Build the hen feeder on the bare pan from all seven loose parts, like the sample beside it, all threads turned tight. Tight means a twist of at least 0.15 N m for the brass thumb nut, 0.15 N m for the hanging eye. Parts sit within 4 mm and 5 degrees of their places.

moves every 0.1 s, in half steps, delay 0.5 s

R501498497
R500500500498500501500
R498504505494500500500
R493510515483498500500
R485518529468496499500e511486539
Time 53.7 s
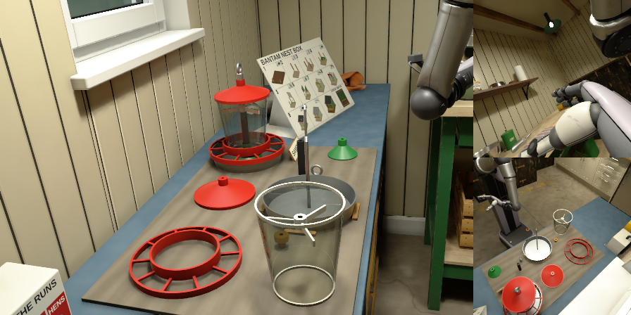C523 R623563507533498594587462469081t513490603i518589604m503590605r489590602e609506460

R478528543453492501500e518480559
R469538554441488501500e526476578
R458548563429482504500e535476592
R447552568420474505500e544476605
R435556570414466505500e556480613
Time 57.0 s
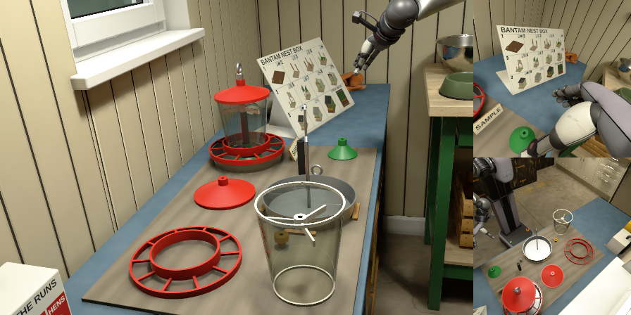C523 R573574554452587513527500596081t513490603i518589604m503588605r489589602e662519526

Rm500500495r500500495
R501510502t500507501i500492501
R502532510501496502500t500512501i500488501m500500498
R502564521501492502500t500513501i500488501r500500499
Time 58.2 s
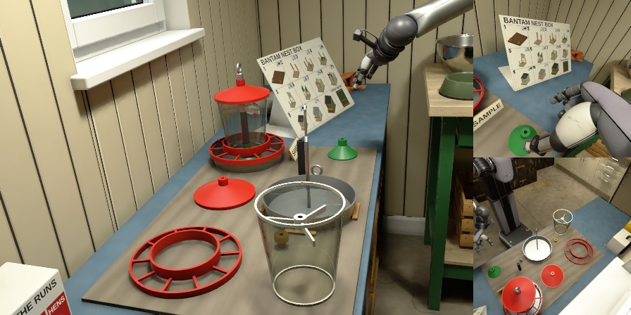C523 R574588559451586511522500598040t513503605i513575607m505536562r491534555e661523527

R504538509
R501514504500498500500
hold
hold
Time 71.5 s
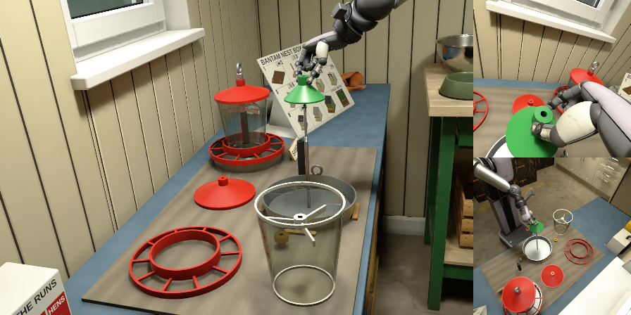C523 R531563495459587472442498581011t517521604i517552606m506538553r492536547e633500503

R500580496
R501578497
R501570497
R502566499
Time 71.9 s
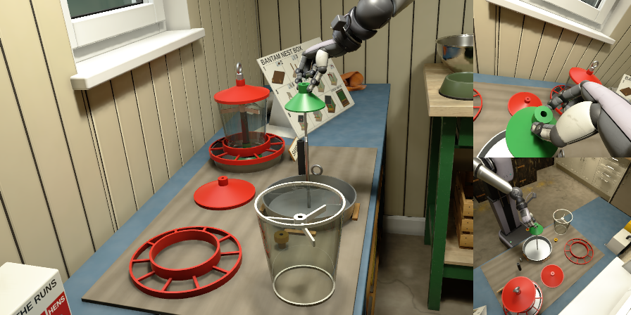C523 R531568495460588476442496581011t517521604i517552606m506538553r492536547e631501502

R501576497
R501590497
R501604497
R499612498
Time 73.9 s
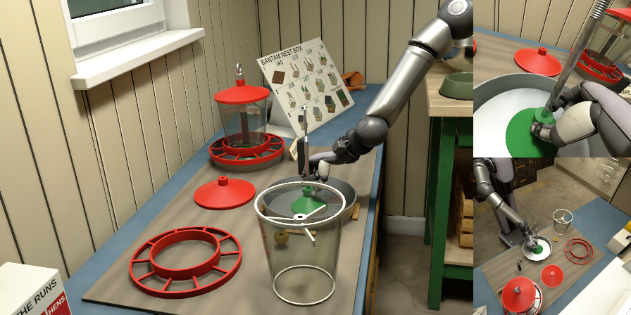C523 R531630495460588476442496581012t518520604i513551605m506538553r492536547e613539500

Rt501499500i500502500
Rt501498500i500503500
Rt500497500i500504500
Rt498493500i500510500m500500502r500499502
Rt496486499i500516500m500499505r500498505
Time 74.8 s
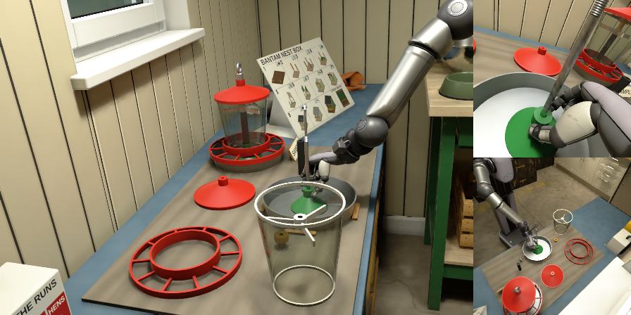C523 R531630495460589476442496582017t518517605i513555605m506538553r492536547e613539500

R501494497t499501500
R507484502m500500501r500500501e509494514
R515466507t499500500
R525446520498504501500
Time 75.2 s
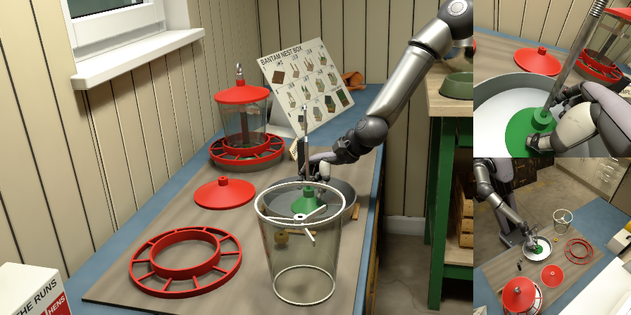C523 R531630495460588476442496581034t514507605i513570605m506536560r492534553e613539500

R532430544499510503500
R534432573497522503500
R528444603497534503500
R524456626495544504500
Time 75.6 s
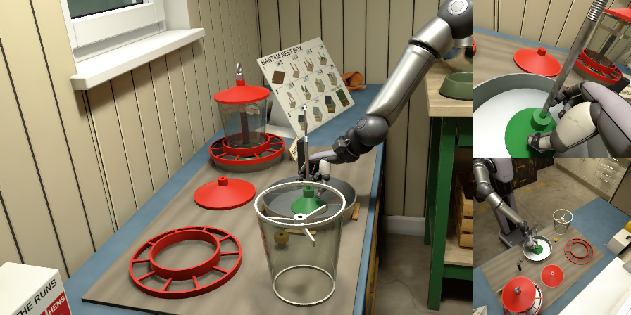C523 R532629495460589476442496581033t513508605i513570605m505537562r492533555e614539500

R519464638495550504500
R517468641493552505500
R516468637496552506500
R515472623496546506500e516506515
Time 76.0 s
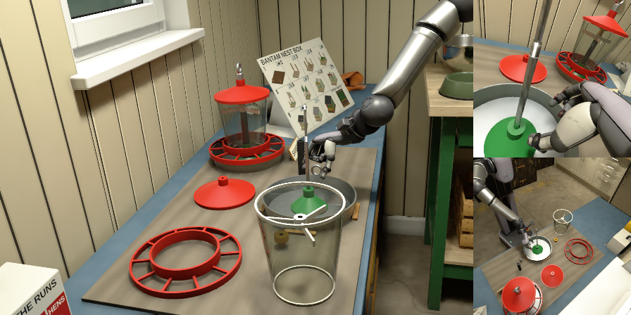C523 R536619504457588478448496586033t513508604i513570605m505537562r492534556e619532507

R513476600498538505500
R510484567497526503500
R507490536
R502494512500506500500
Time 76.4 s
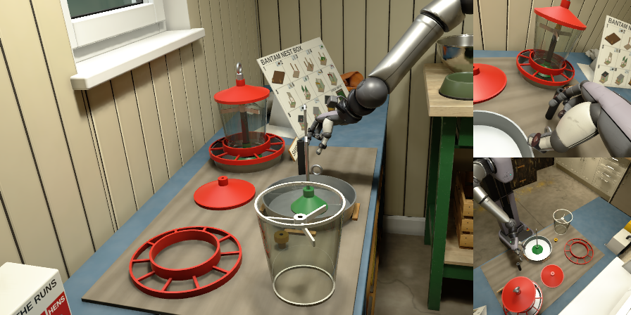C523 R539613526451586488473498596033t513508604i513570605m505537562r492534556e625528511

hold
hold
hold
R495508498t500504500i500496500
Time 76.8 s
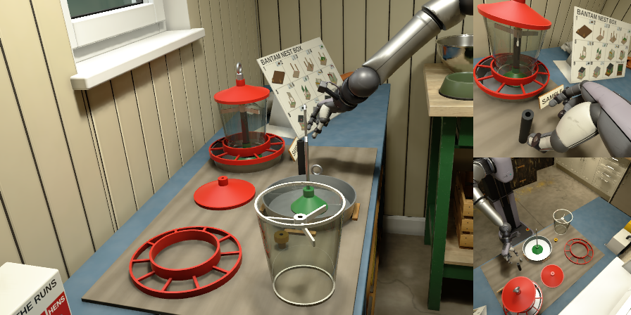C523 R541610543447585497494500600033t513508604i513570605m505537562r492534556e627529513

R487520499t500505500i500495500
R480530497t500505500i500495500
R478534498t500504500i500495500
R479536495t500504500i500495500
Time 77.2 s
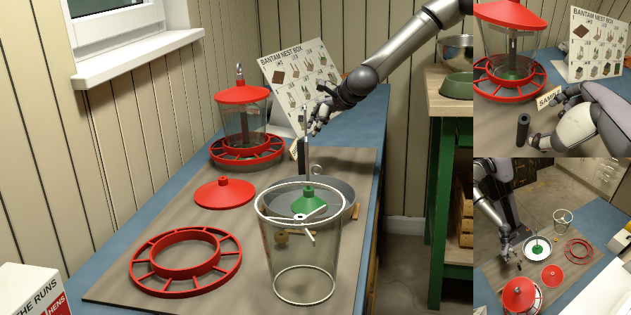C523 R541610544447585497495500600033t513508604i513570605m505537562r492534556e627530513

R480534497t500504500i500495500
R479534495t500504500i500495500
R482530498t500504500i500495500
R486520497t500504500i500495500
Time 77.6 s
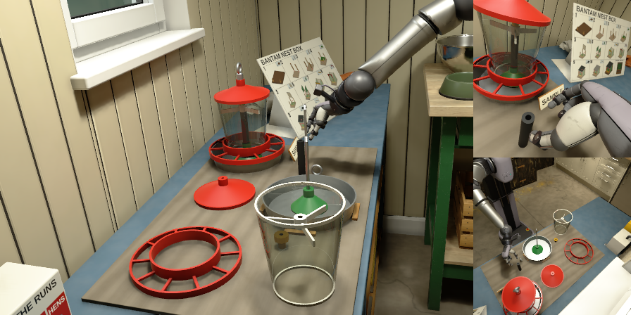C523 R539613544447585497495500600026t513512605i513565605m505537562r492534556e624532512

R493510498t500504500i500495500
Rt500504500i500495500
Rt500505500i500495500
Rt500505500i500495500
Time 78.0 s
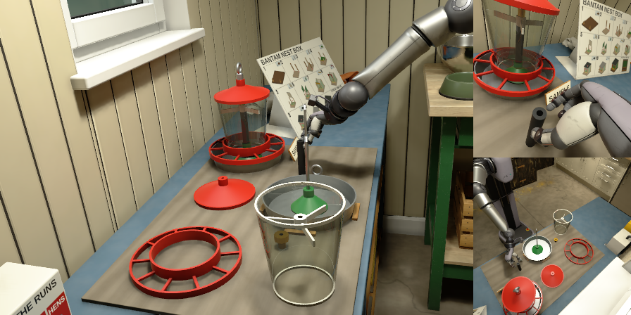C523 R535619543447585497495500600019t513517605i513560605m505537562r492534556e620538508

Rt499505500i500495500
Rt500501500i500498500
R503482497t500507498i501492497m500500499r500500499
R503462497t501514496i502486495m500500497r500500497
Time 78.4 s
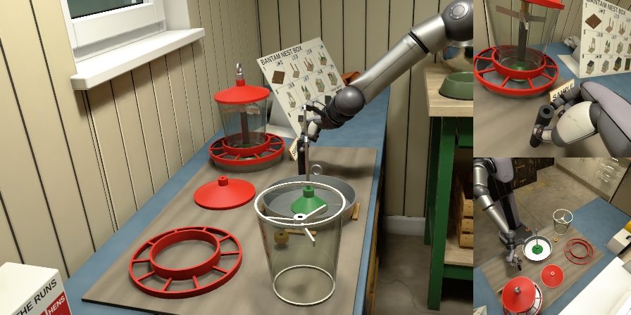C523 R533621543447585497495500600012t513521605i513554606m505537562r492534556e618542506

R502434495t502518494i503483493
R501416491500496500500i503485494m500500497
R500398472500488500500t502518494i503483494m500500497r500500498
R499386451500478500500r500500498
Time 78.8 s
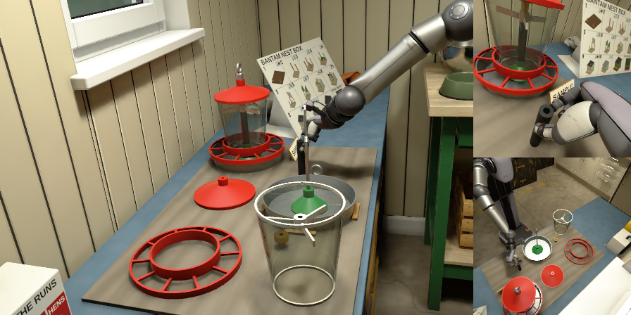C523 R533621543447585497495500600009t513523605i513552606m505537562r492534556e618542506

R498376432500468500500i502483493m500500497r500500498
R498370422502462499500
R498370417503460501500m500500498r500500498
R499370415501460502500m500500498e552436512
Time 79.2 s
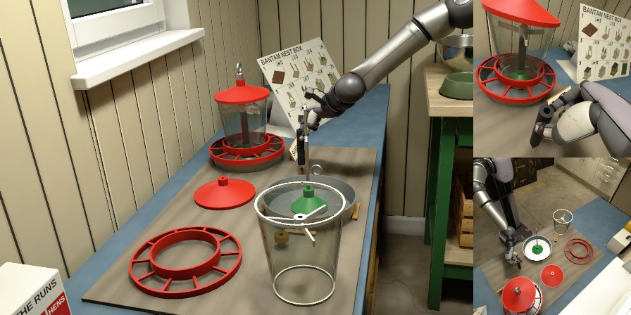C523 R533612543447585497494500600006t513525604i514550605m505537559r492534553e620535508

R499370415500460500500e549444509
R498368415500460500500m500500498r500501498
R497368413500458500500
R497370413500458500500
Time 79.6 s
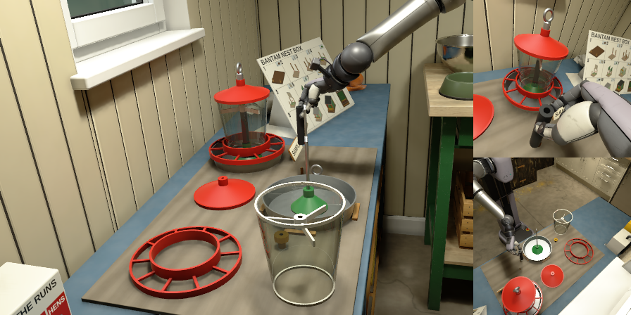C523 R533592532448585488477500597006t513525604i513550605m505537556r492534551e627522511

R495388408500458500500
R496412399502458499500m500501499r500501499
R495450403502464499500
R496478416501472502500
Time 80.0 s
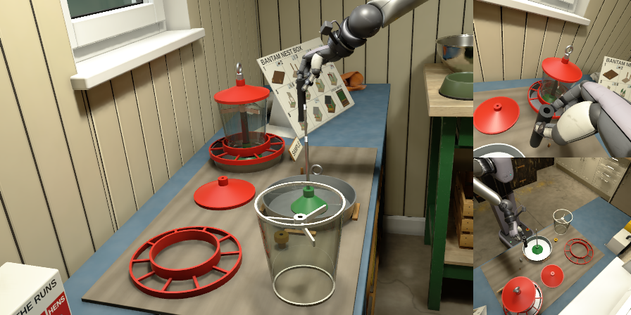C523 R532571519452585477456499590006t513525604i513550605m505537554r492534548e635511513

R498498443500482500500
hold
R499502487500496500500
hold
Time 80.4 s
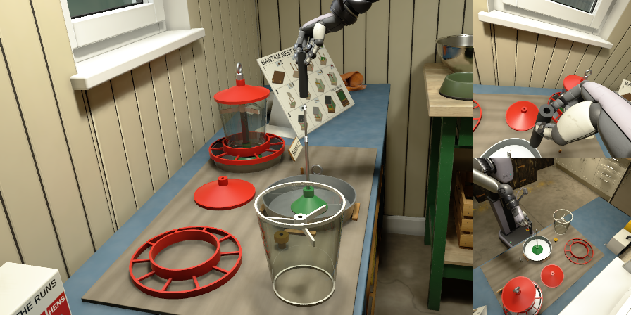C523 R531554503459585466436500577007t513525604i513550605m505538553r492535547e639505512

hold
hold
R501508497
R501518497499500503500
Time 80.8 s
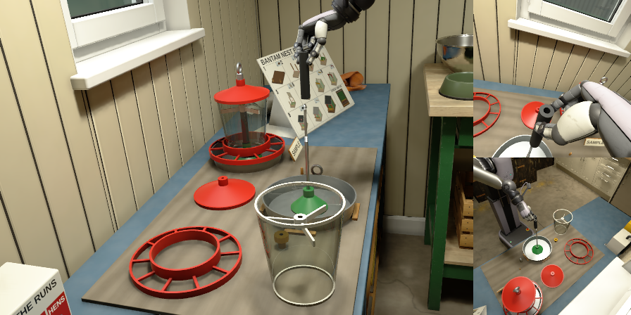C523 R531553494462585463429499570007t513525604i513550605m505538553r492536547e638504510

R501528497
R501534497
R501550497
R501566497
R500578496
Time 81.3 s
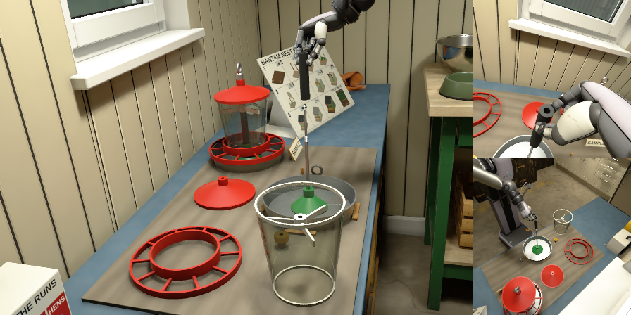C523 R531554494462585462429499570007t513525604i513550605m505538553r492536547e638504510

R501582497
R501574497
R501566497
R501570497
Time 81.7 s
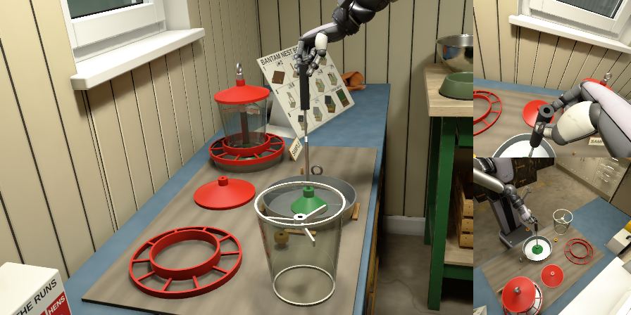C523 R531560494461584462429499570007t513525604i513550605m505538553r492536547e637506511

R501582497
R501596497
R501606497
R501606497
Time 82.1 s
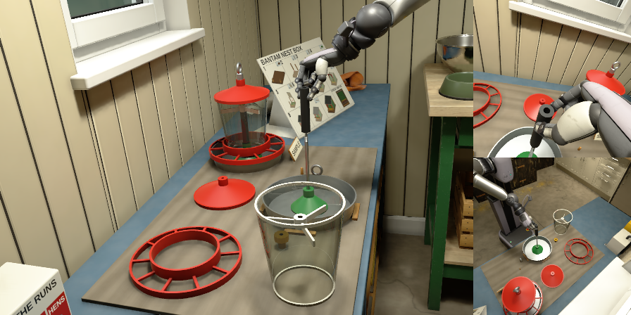C523 R530573494461584462429499570007t513525604i513550605m505538553r492536547e634510511

R502598499
R501576497
R501556497
R501538497
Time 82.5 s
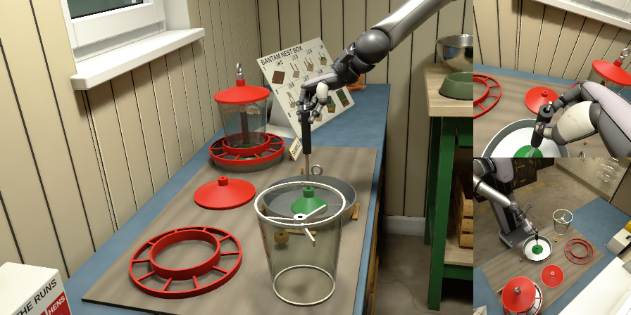C523 R531587494461584462429499570007t513525604i513550605m505538553r492536547e630515511

R501528497
R501518497
hold
hold
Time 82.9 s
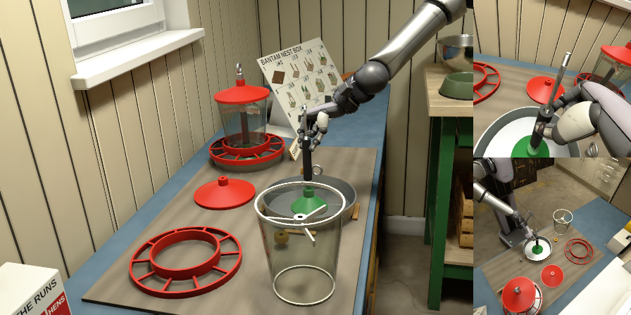C523 R531603494461584462429499570007t513525604i513550605m505538553r492536547e626526512

hold
Rt502513496i502487495r500501500
Rt501504499i501495499r500501500
Rt500499500i500501500r500499500
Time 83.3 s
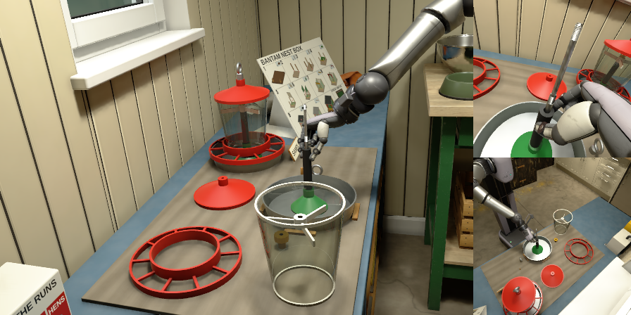C523 R531608494461584462429499570007t513525604i513550605m505538553r492536547e625530512

Rt500498500i500502500r500499500
Rt500497500i500503500
Rt500496500i500504500
Rt500489500i500513500m500498503r500499504
Rt500482500i500520500m500499503r500499506
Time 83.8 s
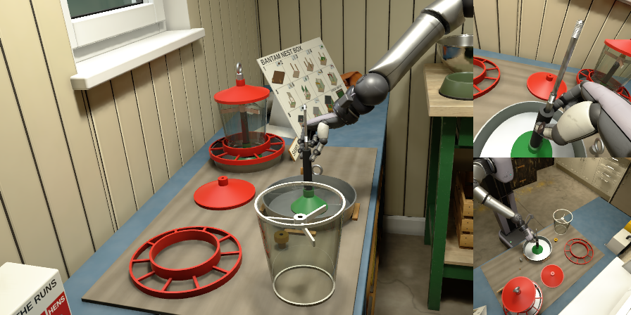C523 R531608494461584462429499570008t513524604i513551606m505538553r492536547e625530512

Rt500476500i500525500m500499507r500499506
Ri500520499m500499506r500500505
Rm500500505r500500503
Rm500500503r500500502
R502496499
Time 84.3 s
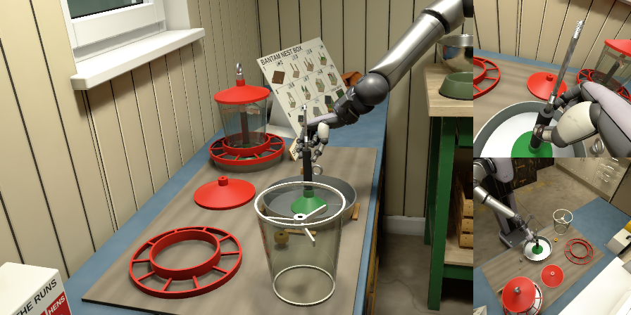C523 R531608494461584462429499570015t513519605i513557606m505538553r492535547e625530512

hold
R502494499m500500501
R508486503
R514474508
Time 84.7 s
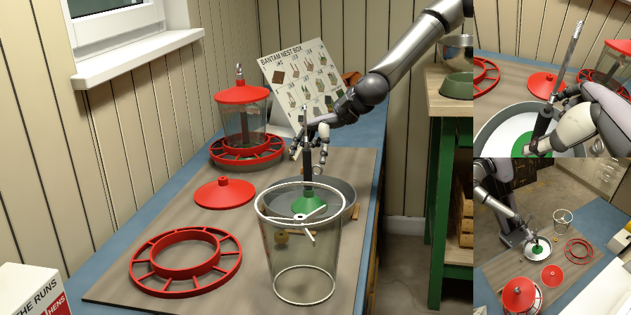C523 R531608494461584462429499570050t513496605i513582605m505536560r492534554e625530512

R528456513e535476523
R543444511
R566448498
R582462479
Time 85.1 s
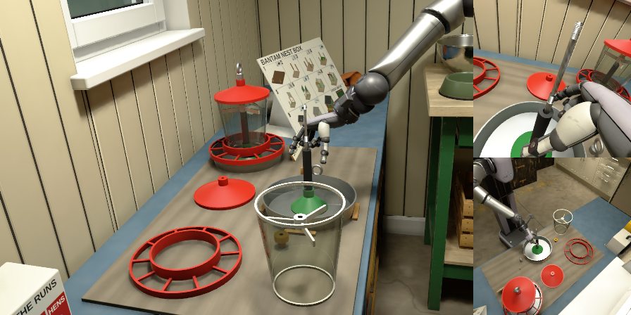C523 R531607494461584462429499570052t513495604i513584605m505536562r492534555e625530512

R580478467
R564488467
R538494477
R518498487
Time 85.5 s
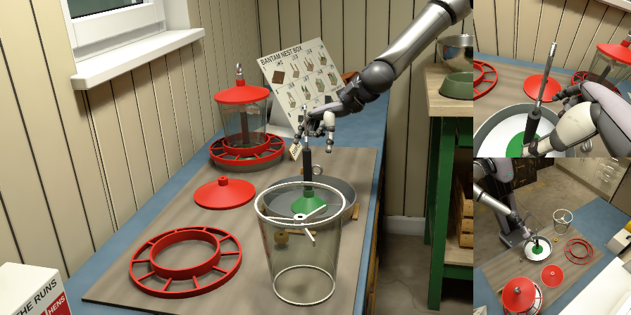C523 R535601497461584462429499570052t513495604i513584605m505536562r492534555e630527515

hold
hold
hold
B503498498
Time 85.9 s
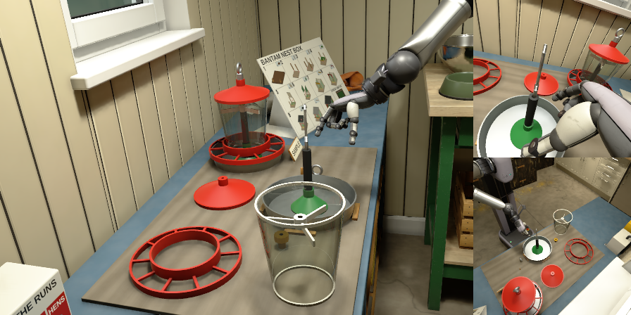C523 R547597493461584462429499570052t513495604i513584605m505536562r492534555e640524521

B513492491
B526483482
R495504504 B539475474
B547470468
B550468466
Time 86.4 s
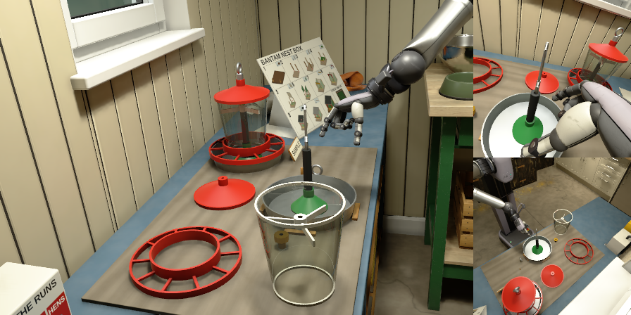C523 R549597492462584462429499570052t513495604i513584605m505536562r492534555e641524521

B547469467
B539474473
B528482480
B514491490
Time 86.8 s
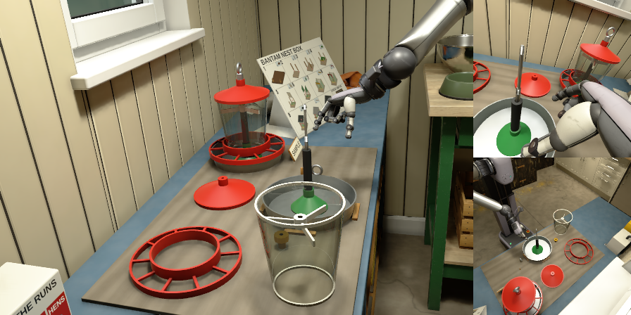C523 R545596504460584464432498573052t513495604i513584605m505536562r492534555e638524530

hold
hold
hold
hold
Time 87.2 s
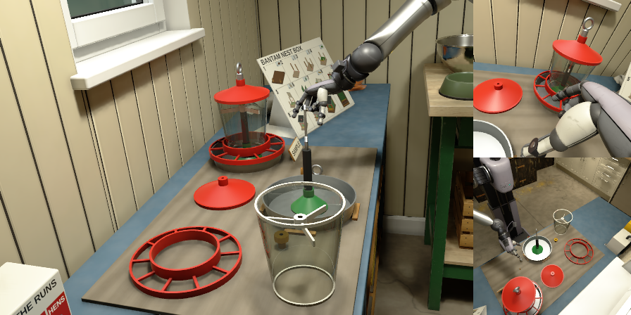C523 R535598534457584468439499579052t513495604i513584605m505536562r492534555e632524550

hold
hold
hold
hold
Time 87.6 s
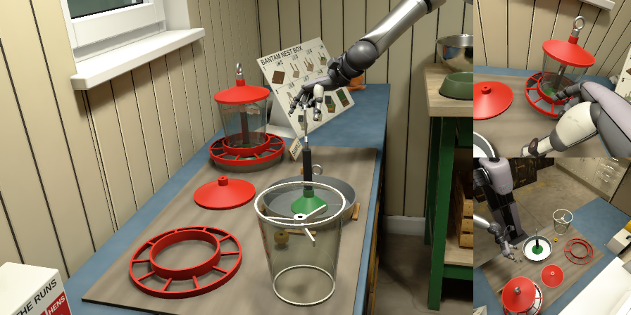C523 R535597538456584469440499580052t513495604i513584605m505536562r492534555e631524554

hold
hold
Re504504500
Re506508499
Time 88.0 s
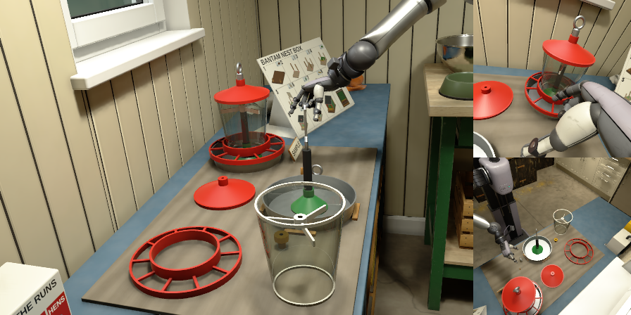C523 R535597538456584469440499580052t513495604i513584605m505536562r492534555e631524553

R501496497e509512500
Re511514499
Re513518499
Re514522497
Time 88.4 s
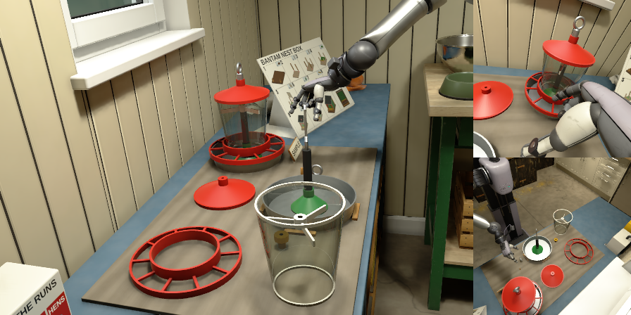C523 R535597538456584469440499580052t513495604i513584605m505536562r492534555e631524553

R501498497e516526496
Re516528496
Re516530496
Re516530496
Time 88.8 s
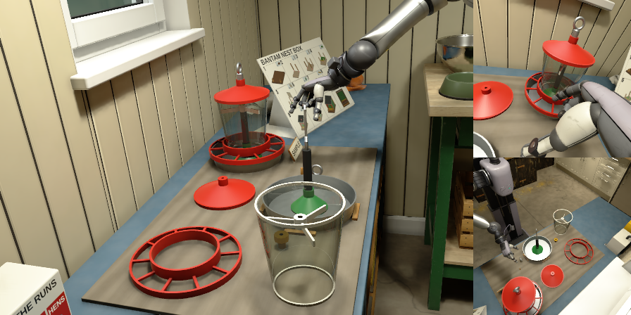C523 R535597538456584469440499580052t513495604i513584605m505536562r492534555e632526553

R501498497e516530496
Re516530496
Re515530494
Re515534494
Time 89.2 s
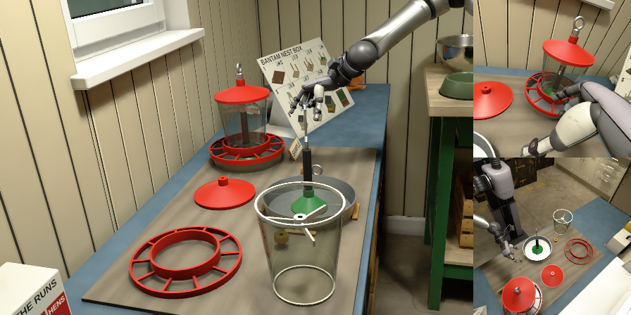C523 R535597538456584469440499580052t513495604i513584605m505536562r492534555e635530553

R502500499e513532495
Re511530496
Re510524497
R501500497e507522496
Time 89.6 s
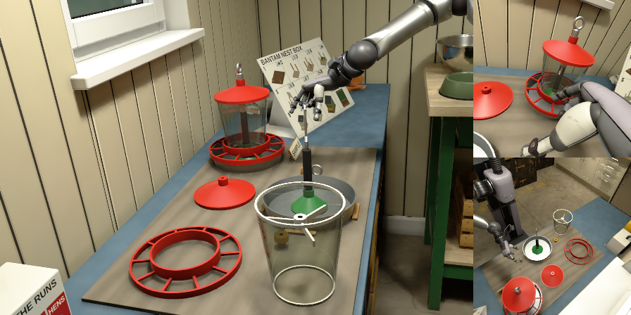C523 R535597538456584468440499580052t513495604i513584605m505536562r492534555e637535552

Re505516497
hold
hold
hold
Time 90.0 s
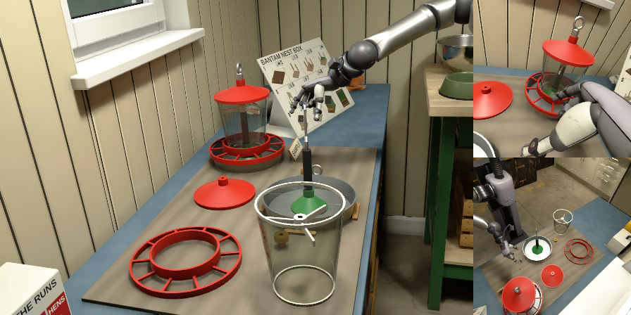C523 R535597538456584468440499580052t513495604i513584605m505536562r492534555e639540551

R500484479503496501500
R499468457503490501500
R498442423505482501500
R497422398505476501500
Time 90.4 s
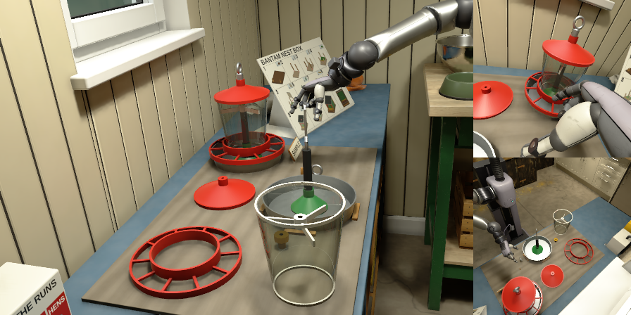C523 R535597538456584468440499580052t513495604i513584605m505536562r492534555e640543551

R496406380507472501500
R496400371507470501500e484450463
R494400365508470502500
R490406361508470502500
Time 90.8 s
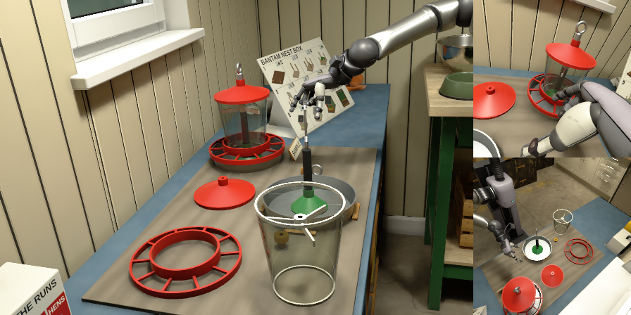C523 R535594535457584468438498578052t513495604i513584605m505536562r492534555e640542550

R477426354506468503500
R460456350506468503500
R442502354505468501500
R429542363507468501500
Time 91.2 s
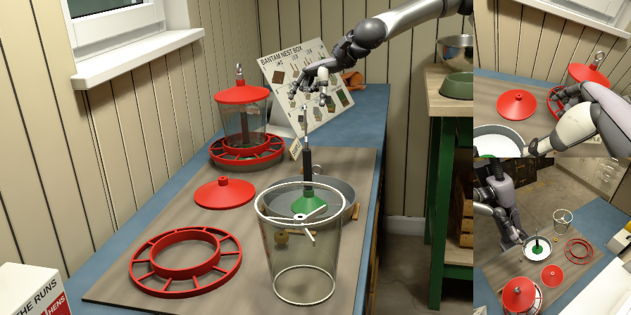C523 R534580516461585465427495568052t513495604i513584605m505536562r492534555e638534545

R423578381507468501500
R418600397506468503500
R416614414506468503500
R415618428506470503500
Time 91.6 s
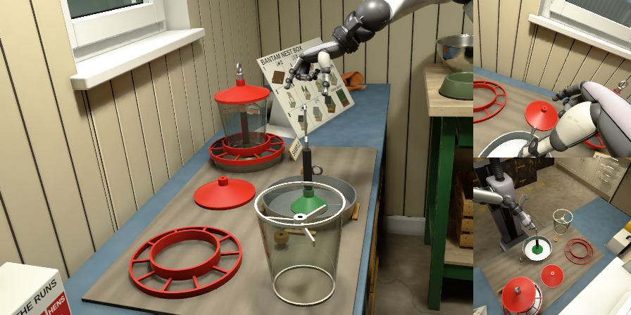C523 R530568492467586462416491554052t513495604i513584605m505536562r492534555e631526536

R414616438506470503500
R413614444506472503500
R410612448506472503500
R409612450506474503500
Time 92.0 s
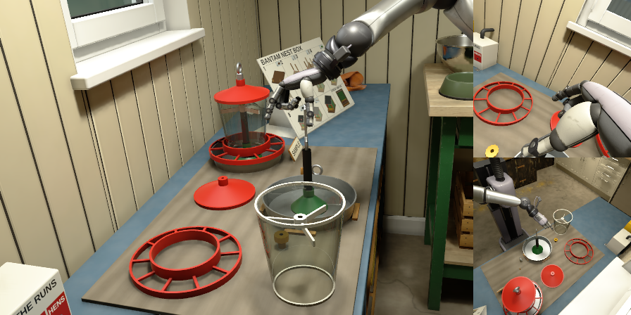C523 R517580473473588460408489537052t513495604i513584605m505536562r492534555e614526525

R409608450505474504500
R412602456505476504500
R426586464505480504500
R445568476504484502500
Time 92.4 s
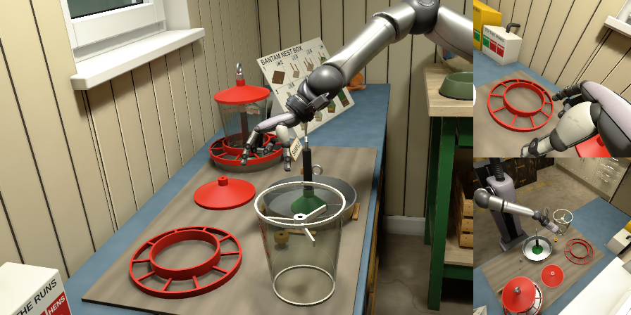C523 R504599462479589459403487521052t513495605i513584605m505536562r492534555e597537516

R468542488
R486522496
hold
hold
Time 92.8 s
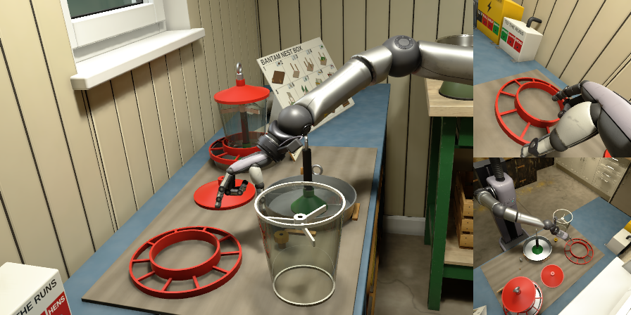C523 R489616454484590459401485505052t513495604i513584605m505536562r492534555e585558506

hold
hold
hold
hold
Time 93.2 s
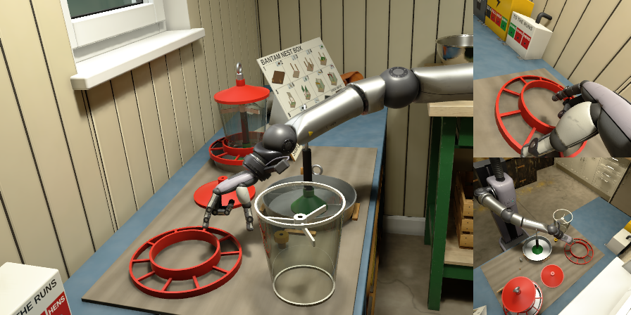C523 R484624451486590459401485500052t513495604i513584605m505536562r492534555e581573498

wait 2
R502510499t500505500i500494500
R503524498
R503536498i500494500
R502542496t500504500i500494500
R501544497t500504500i500494500
R501546497t500505500i500494500
R501546497t500504500i500494500
